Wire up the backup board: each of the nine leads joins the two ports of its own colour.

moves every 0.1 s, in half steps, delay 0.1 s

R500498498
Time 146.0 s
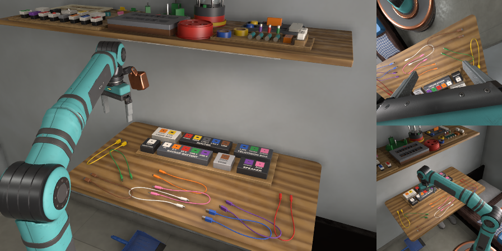C528 R439638514500600500419500558110

R498498494 B501500500
R496498490 B503501500
R493498484 B506501500
R491498478 B510502500
R489498472 B513502500
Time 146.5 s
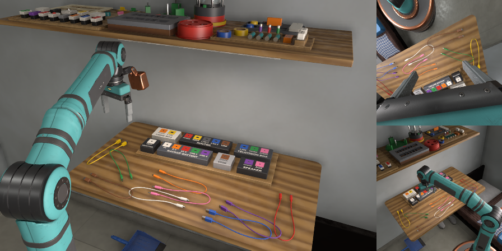C528 R439638514500600500419500558110

R487496468 B514502500
R483496465 B515502500
R483496465 B515502500
R483498467 B514502499
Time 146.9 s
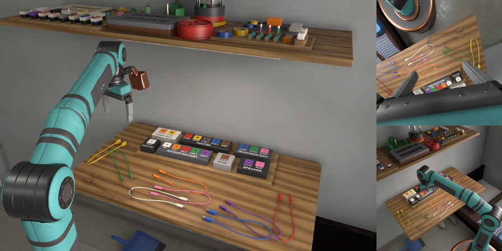C528 R440638514500600500419500558110

R485498471 B512502499
R489498472 B510502500
R491498480 B507502500
R496498486
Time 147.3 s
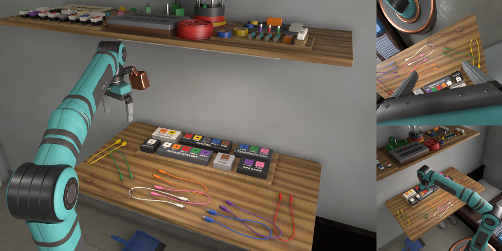C528 R440638514500600500419500559110

hold
hold
hold
hold
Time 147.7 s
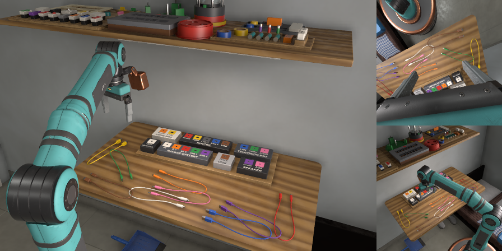C528 R439638514500600500419500559110

R518510489498508502460
R539526479498516502460
R573548465494528504460
R596562455494536506460
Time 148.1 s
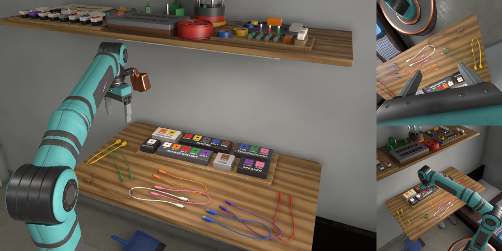C528 R441640513499600499421500561078

R612572448492544508468
R620576446492546508500
R620574444492548508500
R622572444492546508500
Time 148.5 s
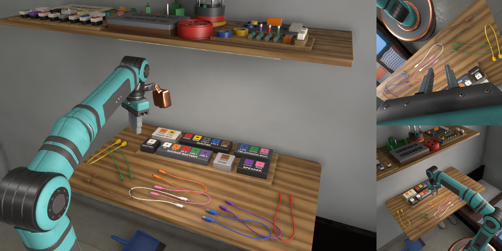C528 R461653504493600496439499579027

R622568444494548508500
R622566446494548510500
R622566446494548510500
R622568446494546510500
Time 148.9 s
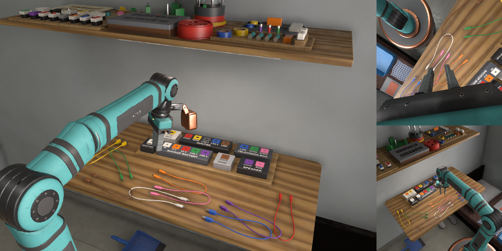C528 R478663496487599495460499592027

R622570446496546510500
R622570444498546510500
R622572446498548510500
R622572446498548510500
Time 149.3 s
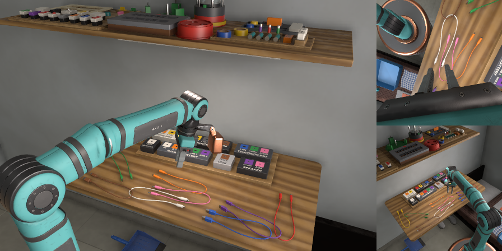C528 R498675488478598498486499599027

R622574446498548510500
R622574446500548510500
R620574446500546510500
R614576448502544510500
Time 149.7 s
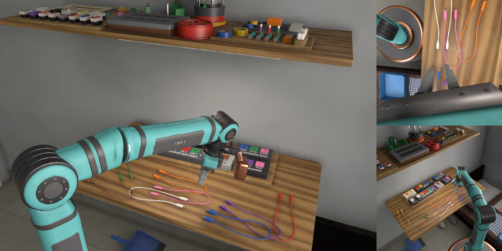C528 R518687479472596504513500599027

R591584459502538508500
R563590472502530506500
R528584487500518502500
R504568498500510500500
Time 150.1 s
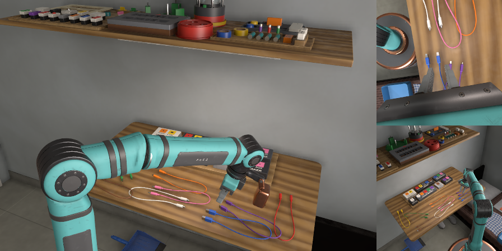C528 R535702471468594513537500593027

R494542502
hold
R496504500
hold
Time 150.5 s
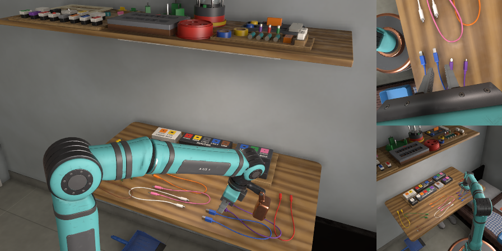C528 R535710471468594514540500592027

hold
hold
hold
R496494500
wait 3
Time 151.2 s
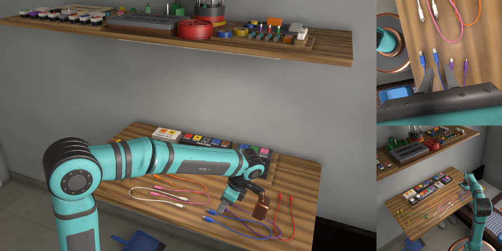C528 R535710471469594514540500592027

hold
R482510501498500496500
R468524503498500494500
R462536505498500494500
R470540505498500496500
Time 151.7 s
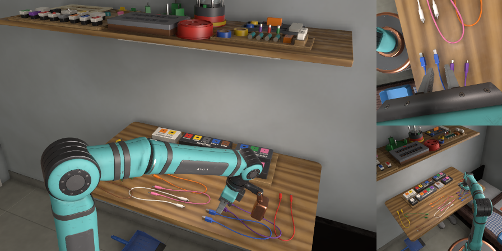C528 R533711472470594513540500592027

R484532505
R492518502
R496506500
hold
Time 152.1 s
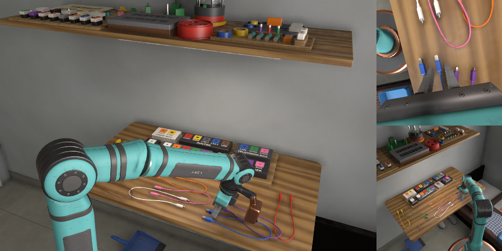C528 R530717473471595512540500592027

R496498500500500500472
R498498500
hold
hold
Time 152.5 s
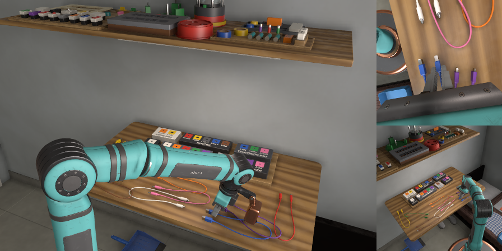C528 R529717473471595512540500592011

R498494498
R498480498
R498464498
R498454500
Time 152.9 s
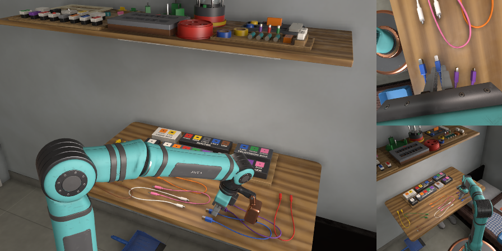C528 R529715473471595512540500592010

R498454500
R498466500
hold
hold
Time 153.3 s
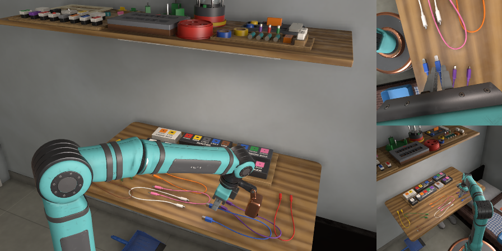C528 R529709473472595512540500592010

hold
hold
R492474506498500494507
R484448513496500488500
R471416525491502480500
